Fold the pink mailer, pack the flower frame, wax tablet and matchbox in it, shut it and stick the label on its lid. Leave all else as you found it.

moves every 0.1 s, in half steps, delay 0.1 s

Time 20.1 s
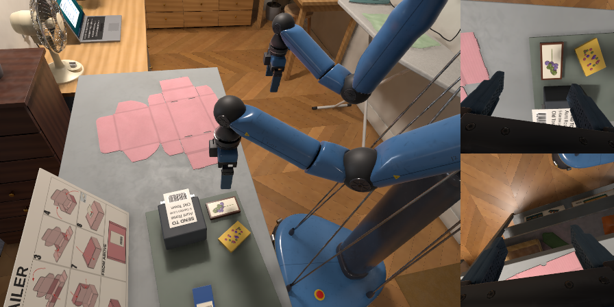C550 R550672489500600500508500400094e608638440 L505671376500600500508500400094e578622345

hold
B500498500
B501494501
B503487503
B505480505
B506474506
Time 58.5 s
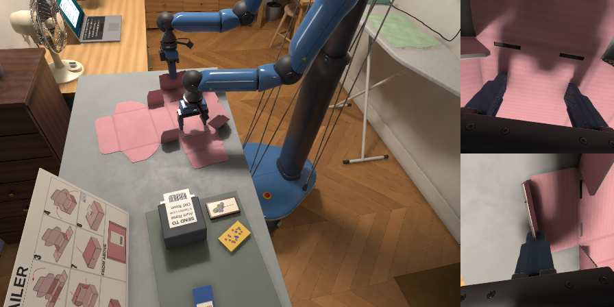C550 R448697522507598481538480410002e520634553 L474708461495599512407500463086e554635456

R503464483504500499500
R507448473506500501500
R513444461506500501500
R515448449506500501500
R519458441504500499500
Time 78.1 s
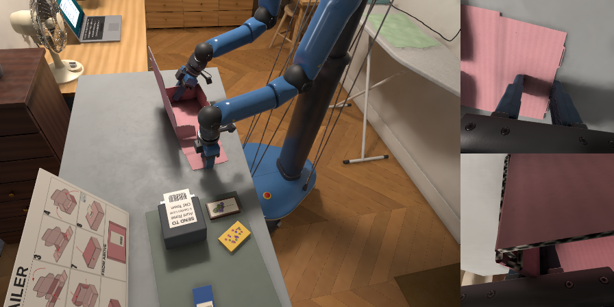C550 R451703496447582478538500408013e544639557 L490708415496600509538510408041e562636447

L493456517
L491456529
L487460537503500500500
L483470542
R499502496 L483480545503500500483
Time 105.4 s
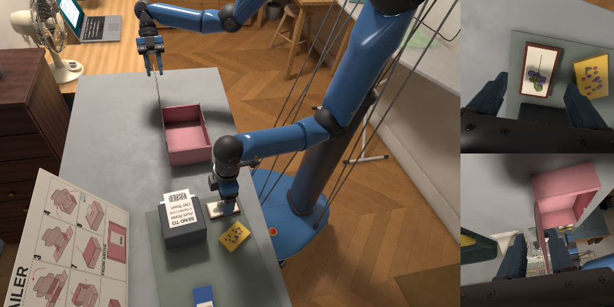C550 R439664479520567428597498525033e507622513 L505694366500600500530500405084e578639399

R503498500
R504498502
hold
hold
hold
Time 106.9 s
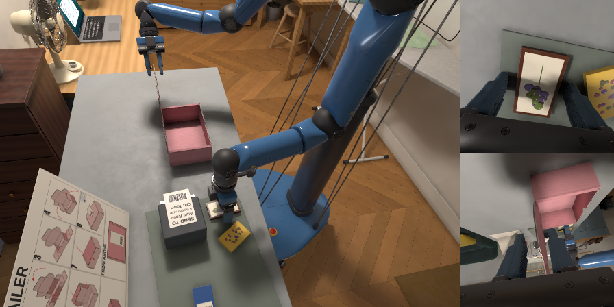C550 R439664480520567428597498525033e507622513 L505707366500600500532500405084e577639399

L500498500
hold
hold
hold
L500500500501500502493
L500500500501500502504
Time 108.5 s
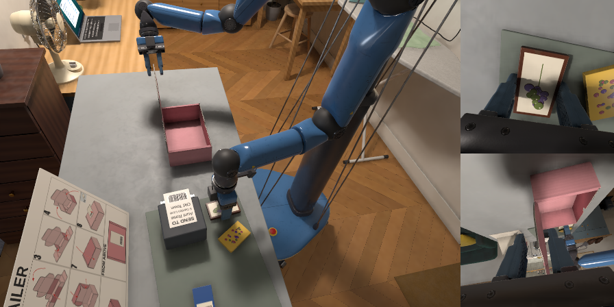C550 R439664479520567428597498525033e507622513 L505706366500600500532500405057e577639399

hold
L491470521
L478444545
L471446566500502500500
L464460580
L461466585500502500500
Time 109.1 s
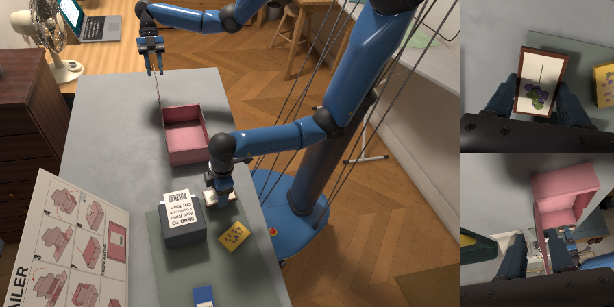C550 R439664479520567428597498525033e507622513 L501698375500600500531500405057e577639400

L459468587502504499500
L461468585
L461468585501502502500
L460474588501502502500
L460480588502502499500
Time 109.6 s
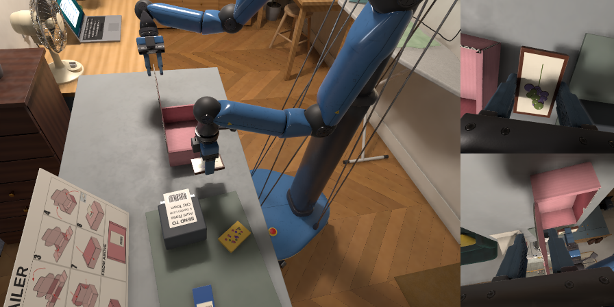C550 R439664479520567428597498525033e507622513 L490689398500600499529499404057e570638401

L459488589502502499500
L457496591501504502500
L457500591
L459500589502502499500
L459498589502502499500
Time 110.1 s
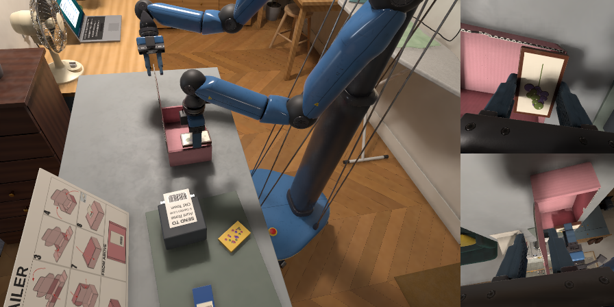C550 R439664479520567428597498525033e507622513 L479686424500600499527499404057e557635407

L460498591501502502500
L460498591501504502500
L462498584
L476498552
hold
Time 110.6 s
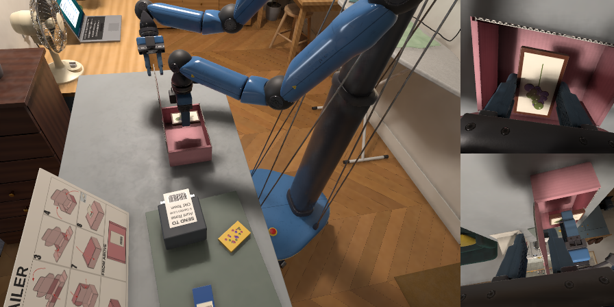C550 R439664480519567428597498525033e507622513 L467686448500600500525499403057e541627418

hold
hold
hold
hold
L498538501
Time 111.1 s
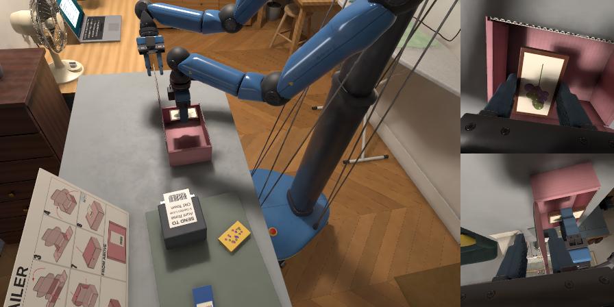C550 R439663479520567428597498525033e507622513 L466686450500600500524500403057e540627419

L498574501
L497586500
L499580498
L502558499
L500530500501500502513
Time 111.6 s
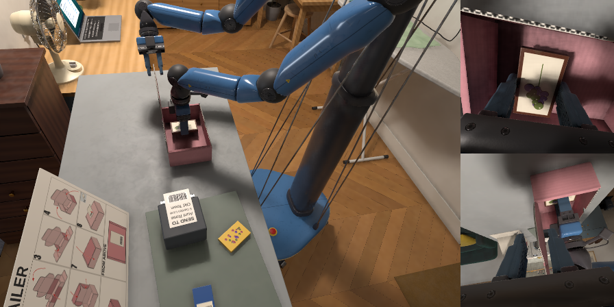C550 R439664480519567428597498525033e507622513 L466704450501600500524500403057e537625420

hold
L503502500
hold
hold
hold
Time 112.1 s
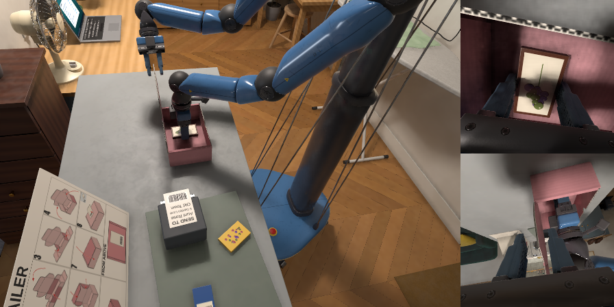C550 R439664480520567428597498525033e507622513 L466708450500600500524500403067e536624421

hold
hold
L500454500
L500410497
L503398490500498500500
L511410477499496498500
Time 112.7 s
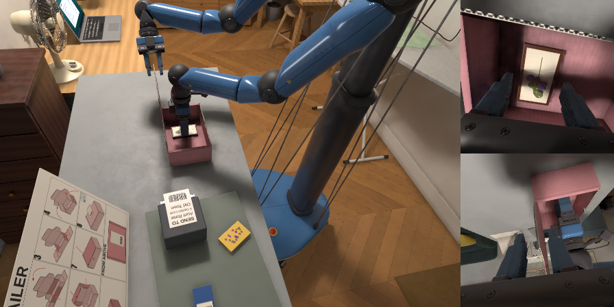C550 R439664480520567428597498525033e507622513 L466698450500600500524501403070e539626419

L524444448499492498500
L537480419499488498503
L542500405500486500500
L543504402500486500500
L543504402499484498500
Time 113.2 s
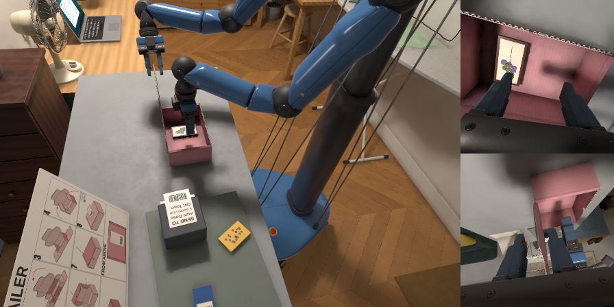C550 R439664480520567428597498525033e507622513 L473685434500600500533500406073e550633411

L542502405499484498500
L542502405498486501500
L542504405498486501500
L542506405499486498503
L542508405499486498500
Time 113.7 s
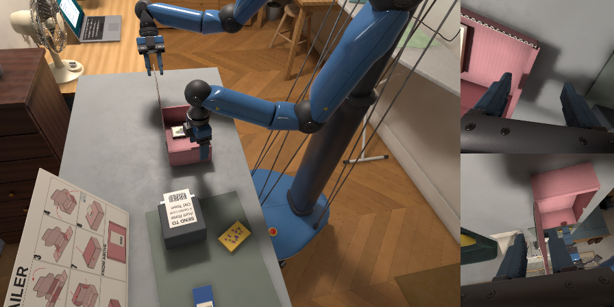C550 R439664480520567428597498525033e507622513 L485686407499600500546501411073e565637402

L542510405499486498500
L541512406499486498505
L541512406498486501500
L542512405498486501500
L542512405497486500500
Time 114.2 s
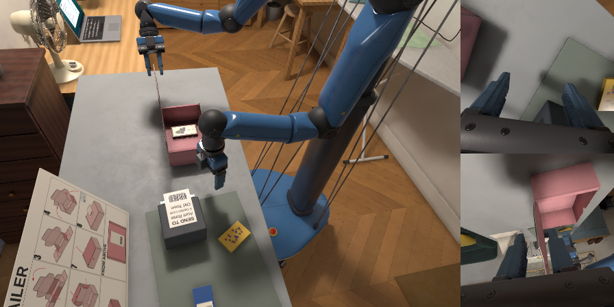C550 R439664479520567428597498525033e507622513 L497689381500600501558501418078e574639399

L542512405499486498500
L542514405499486498500
L541514403497486500503
L539512405497486500500
L538510413499486498500
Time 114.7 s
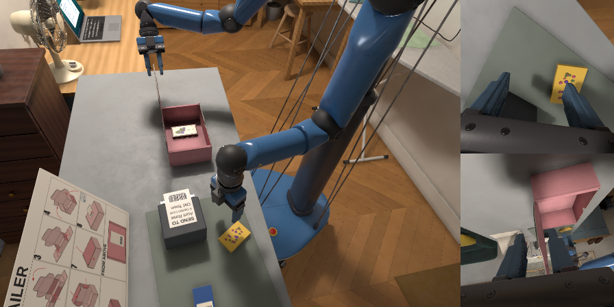C550 R439664479520567428597498525033e507622513 L509693355500600500568500427078e576639397

L523506446
L506502481498498501500
L500500497
hold
hold
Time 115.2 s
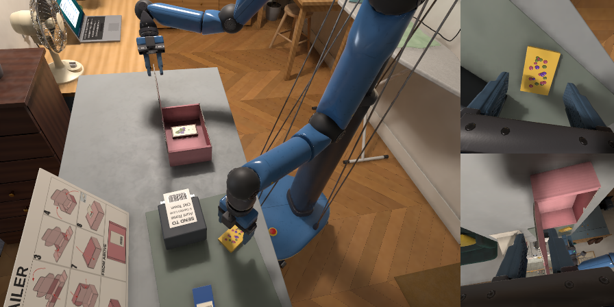C550 R439664479520567428597498525033e507622513 L514694342500600500573501431081e575638395

hold
hold
L500536497500504500500
L501568494500506500500
L501558494500504500500
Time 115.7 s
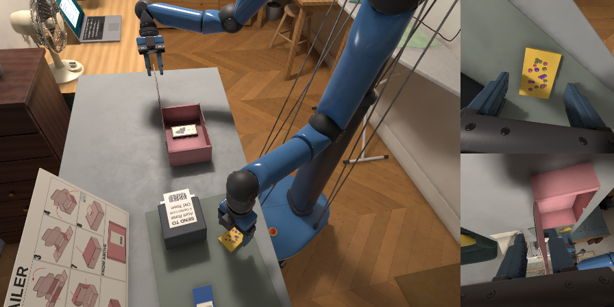C550 R439664479520567428597498525033e507622513 L514700342500600500571500430081e574638395

L500534497
L500514500
hold
hold
L500500500500500500467
hold
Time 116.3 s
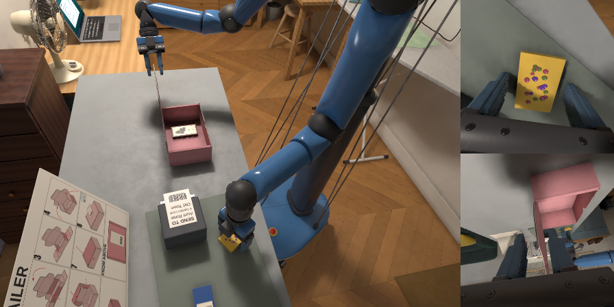C550 R439664479520567428597498525033e507622513 L514707342500600500570500429081e574638394

hold
hold
L500498500
hold
hold
L500500500500500500493
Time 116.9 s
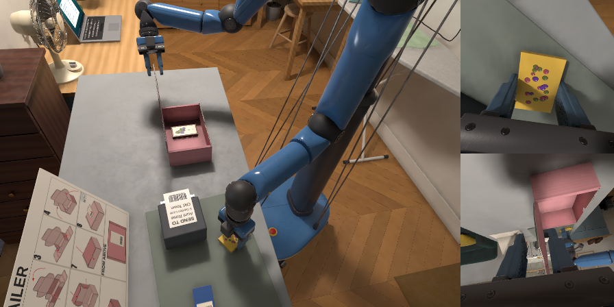C550 R439664479520567428597498525033e507622513 L514707342500600500570500429055e574638394

L500500500500500500504
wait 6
L489472523500504500500
L476448549500510500500
L467454573500514500500
L460470588500514500500
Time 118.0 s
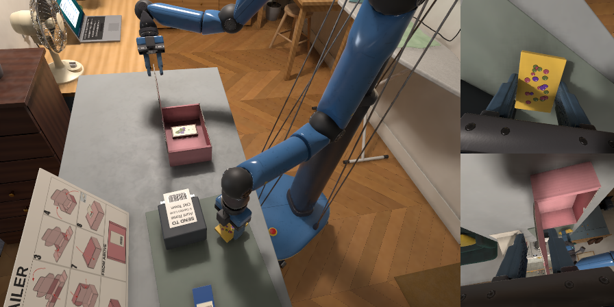C550 R439664479520567428597498525033e507622513 L510700349500600500567500426055e575638396

L457478591500516500500
L457480591502516499500
L455480592503516500500
L455478592503516500500
L457478591502516499500
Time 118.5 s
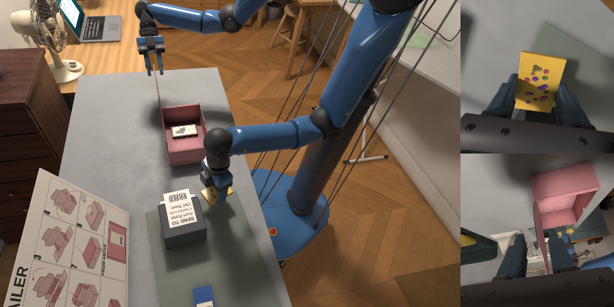C550 R439664479520567428597498525033e507622513 L498693374500600499555499416055e575639399

L455478592500516500500
L455480595501516502500
L455480595503516500500
L455482592502516499500
L455486592502516499500
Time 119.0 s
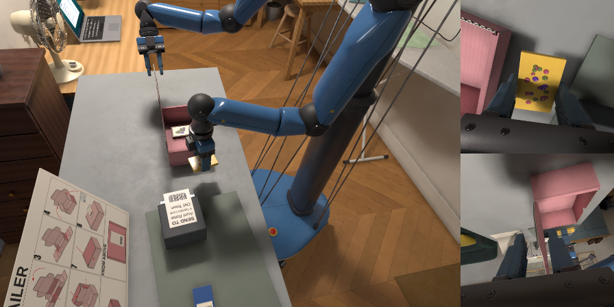C550 R439664480520567428597498525033e507622513 L486688400500600499541499409054e567638401

L455492592501516502500
L454496593501516502500
L455498595501516502500
L459498587500516500500
L474498553502510499500
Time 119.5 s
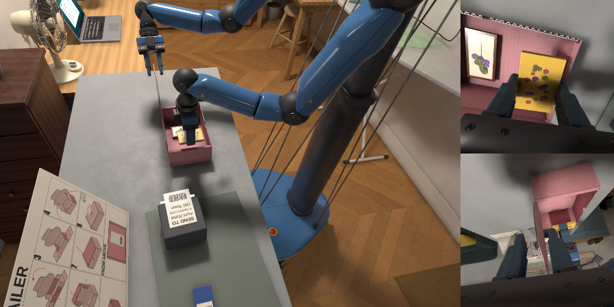C550 R439664479520567428597498525033e507622513 L473686426500600499527499404054e553634407

hold
L502500499
hold
hold
hold
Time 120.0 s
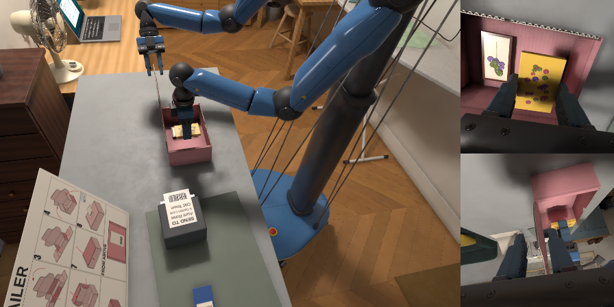C550 R439664479520567428597498525033e507622513 L471686430500600500524500403054e548632410

L498538501
L500576500500498500500
L502586499
L500580497
L500556500
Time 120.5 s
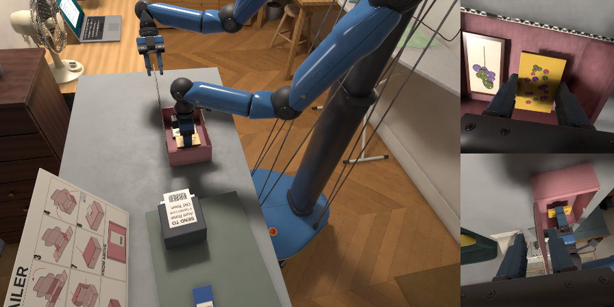C550 R439664480519567428597498525033e507622513 L471702430501600500525500403054e548632410

L500530500500500503513
hold
L503502500500500500500
hold
L500500500
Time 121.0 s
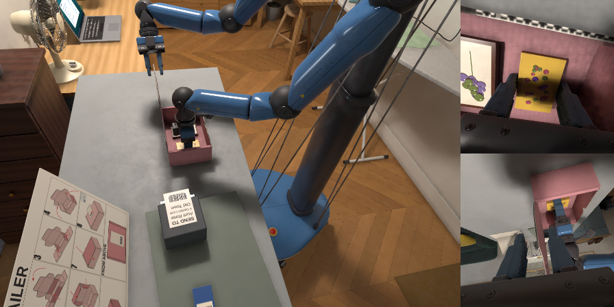C550 R439664480520567428597498525033e507622513 L471708430500600500525500403066e547631410

hold
hold
hold
L500454500
L500410500
L503398493500502500500
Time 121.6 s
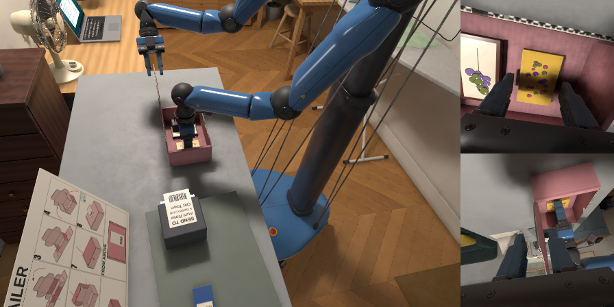C550 R439664479520567428597498525033e507622513 L471701430500600500525500403067e548632410

L505404479500506500500
L510428449500518500500
L514454418499528498500
L516474402499532498500
L518486398499534498503
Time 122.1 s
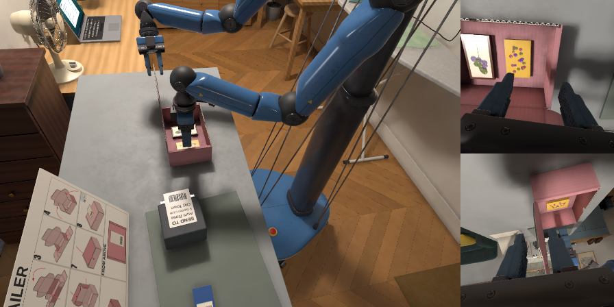C550 R439664480520567428597498525033e507622513 L473681416500600500509500400067e552634406

L518496398499534498500
L518502398500534500500
L516504397500534500500
L518508398499534498500
L518508398497534500500
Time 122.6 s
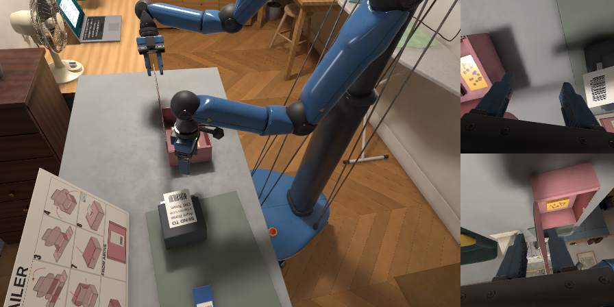C550 R439664480519567428597498525033e507622513 L478681388500600501476501403070e556635398

L518508398498534501500
L518506398500534500500
L518506398497534500503
L518506398497534500500
L516506397500534500500
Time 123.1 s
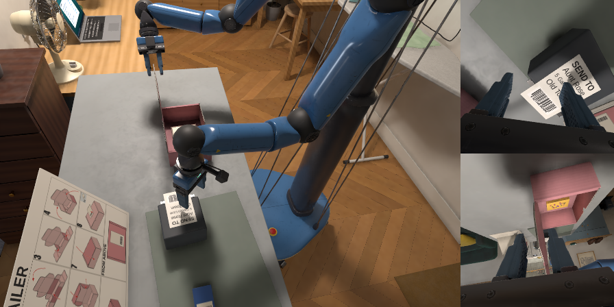C550 R439664479519567428597498525033e507622513 L483683360500600500446500416070e556635391

L515506398500534500500
L516506399498534501500
L518508398497534500500
L518510398497534500500
L516516399498534501500
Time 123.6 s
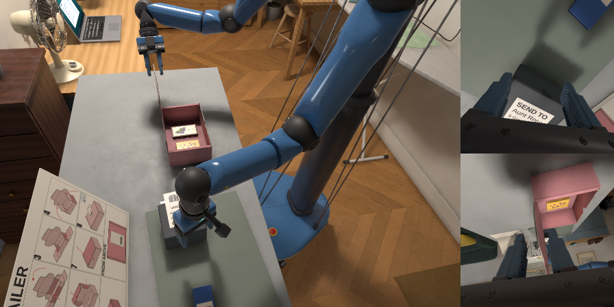C550 R439664479519567428597498525033e507622513 L488686331500600500421501438073e552631380

L516522402498534501503
L516524402498534501500
L516524402498532501500
L517524401499532498500
L515522408499532498500
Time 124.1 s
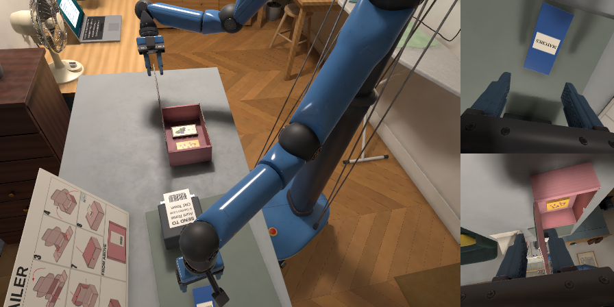C550 R439664479519567428597498525033e507622513 L493692304500600501406500467076e547623364

L507512445498520501500
L501502482
hold
hold
hold
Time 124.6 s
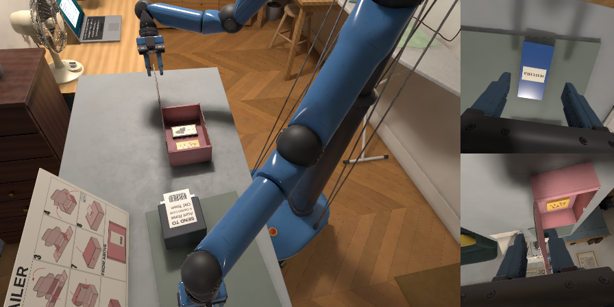C550 R439664479520567428597498525033e507622513 L494695293500600500402500478076e543615353

hold
L504534502
L506566505
L505558504
L501532502
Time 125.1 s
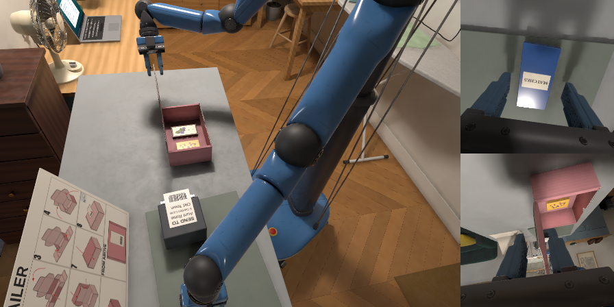C550 R439664479519567428597498525033e507622513 L495704294500600500402500478076e541612351

L501512502
hold
hold
L500500500500500500467
hold
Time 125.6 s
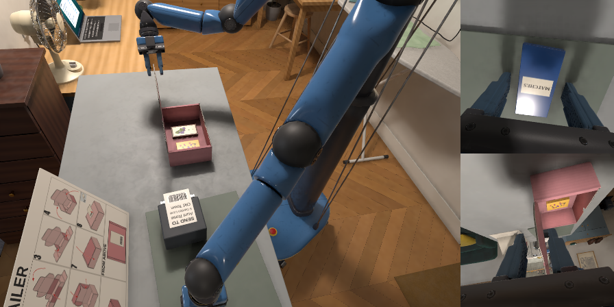C550 R439664480520567428597498525033e507622513 L495706294500600500402500478076e539609349

hold
hold
hold
hold
hold
L502498499500500500493
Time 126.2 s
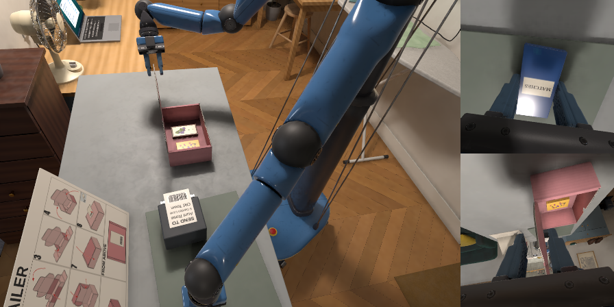C550 R439664479520567428597498525033e507622513 L495707294500600500402500478049e539608348

L502498499500500500504
L500500500
hold
hold
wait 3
L501484509500496500500
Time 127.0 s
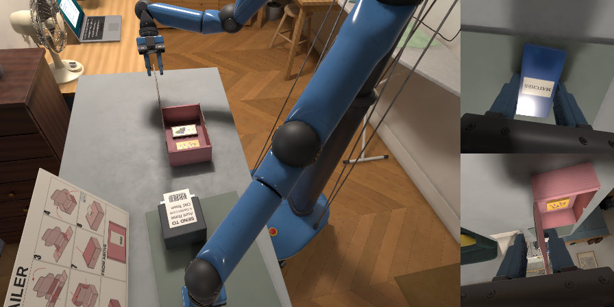C550 R439664479520567428597498525033e507622513 L495707294500600500402500478049e539608348

L504470519500494500500
L506468525500494500500
L504466526500492500500
L506464535500488500500
L509460560502480499500
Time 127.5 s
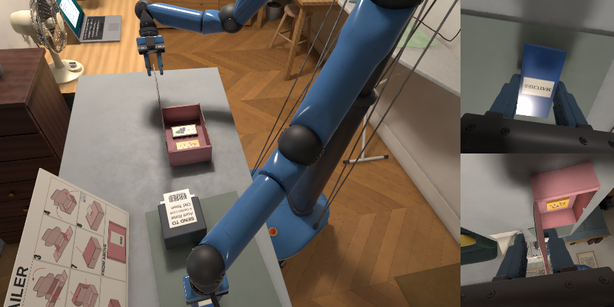C550 R439664479520567428597498525033e507622513 L496699299500600500404500473049e546619358

L513456582502474499500
L515454593500472500500
L518456596502470499500
L517466599502468499500
L517480601502466499500
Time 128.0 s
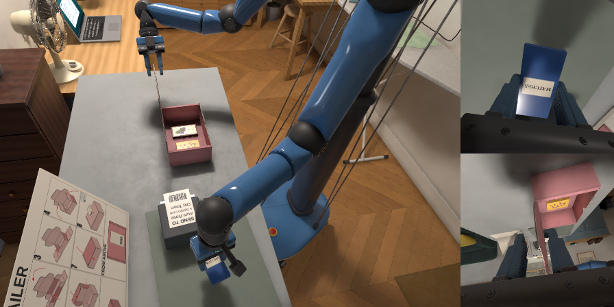C550 R439664479520567428597498525033e507622513 L499687320500600499413499451049e556632376

L516492604503466500500
L518498606503466500500
L518502606502466499500
L513502607502466499500
L500502606500466500500
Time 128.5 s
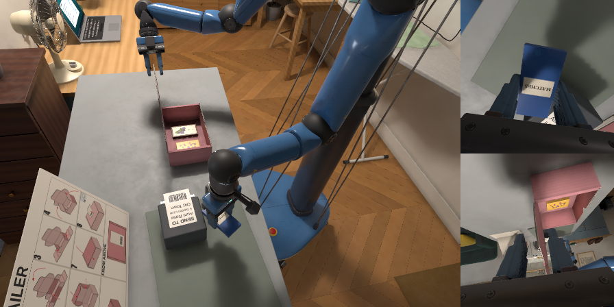C550 R439664479520567428597498525033e507622513 L504685349500600499433500425049e569638393

L489502604500464500500
L475502602503464500500
L464502600503466500500
L457504598503466500500
L452504594503466500500
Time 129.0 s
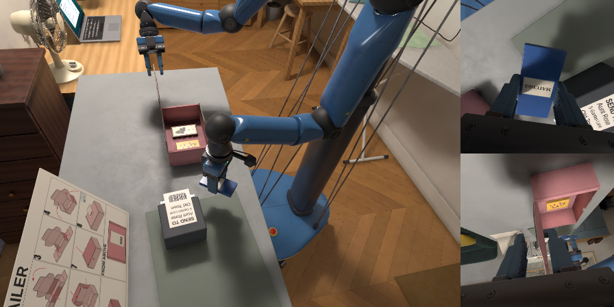C550 R439663479520567428597498525033e507622513 L499685377500600499462499408049e575639399

L449502594500468500500
L451500595500468500500
L449500596501466502500
L449502596503466500500
L449502594503468500500
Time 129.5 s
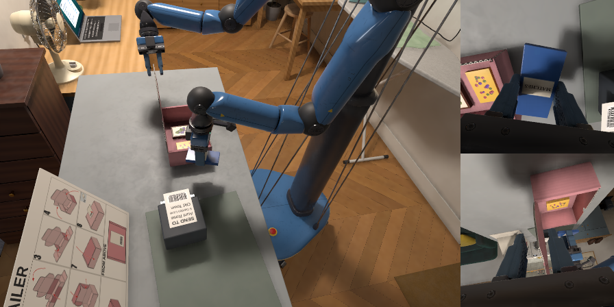C550 R439664479520567428597498525033e507622513 L485686403500600499493499400049e565637402

L449502594501468502500
L451502595501466502500
L455500585501470502500
L475498548500484500500
hold
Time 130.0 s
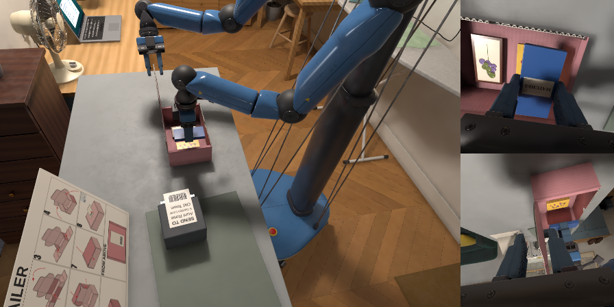C550 R439664479520567428597498525033e507622513 L472686428500600499523499403049e550633409

hold
L502500499
hold
L500510500
L498538501
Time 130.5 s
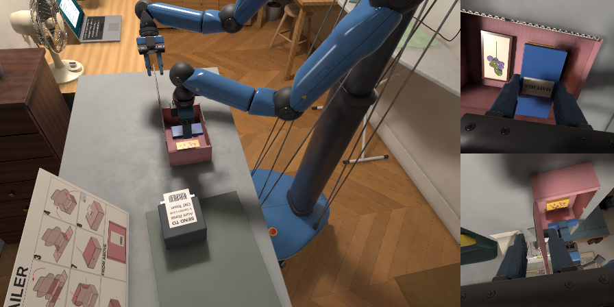C550 R439663479520567428597498525033e507622513 L471686430500600500525500403049e548632410

L500564500
L500572500
L502566499501500502500
L502544499
L500522500501500502513
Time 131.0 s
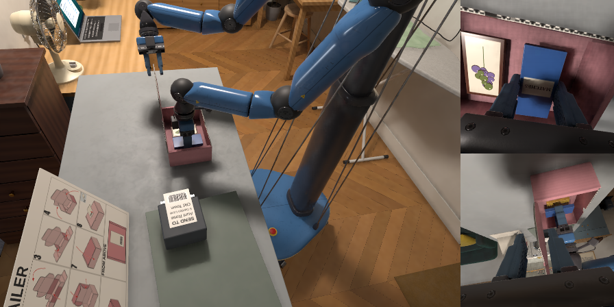C550 R439664480519567428597498525033e507622513 L471702430500600500525499403049e548632410

hold
L500500500
hold
hold
hold
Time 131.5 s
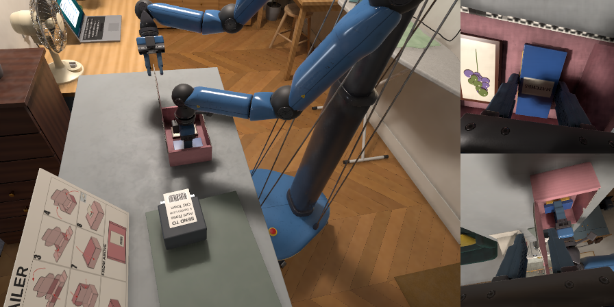C550 R439664480520567428597498525033e507622513 L471705430500600500525500403062e547632410

hold
hold
L501456502
L500412500
L500406490502508503500
L500420480505516506495
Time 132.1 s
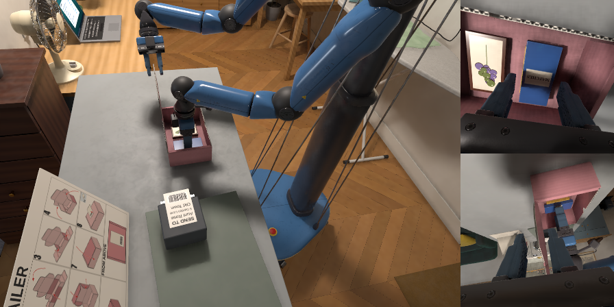C550 R439664479520567428597498525033e507622513 L471695430499600500525500403062e549632410

L499444471507522510500
L499468464508526514493
L499482458509530516500
L499484458510530517500
L499484461510530517497
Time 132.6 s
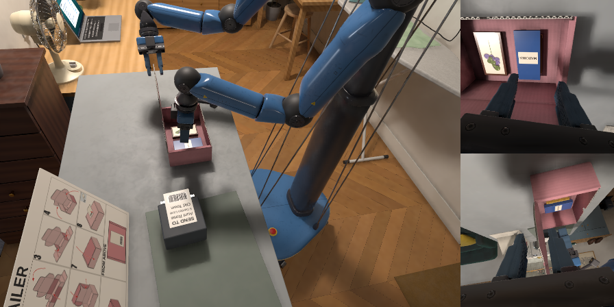C550 R439664479520567428597498525033e507622513 L471682422489599508502509400055e555635405

L497484462509530516494
L500484463511530515500
L500484463511530515497
L499484461509530516500
L499484461509530516497
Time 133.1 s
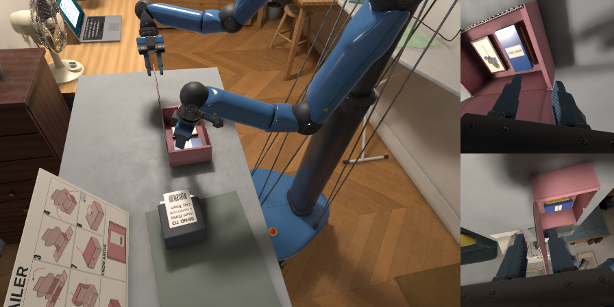C550 R439664480520567428597498525033e507622513 L470677411479595523472517406046e561637400

L500484463510528517500
L500484463510528517497
L500484463509530516500
L500482463509530516497
L500482463509530516500
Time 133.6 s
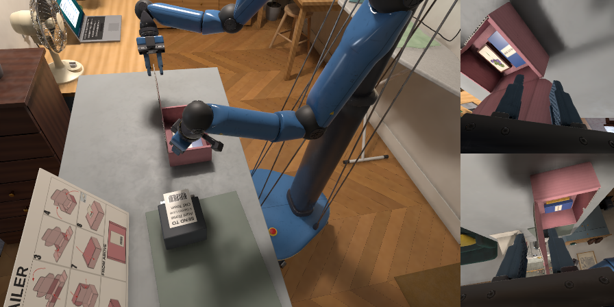C550 R439664479520567428597498525033e507622513 L470673400473588539443518420040e562637396

L500484466511530515500
L496484471511530515500
L491484477509530516497
L487486485509530516500
L484486492509530516500
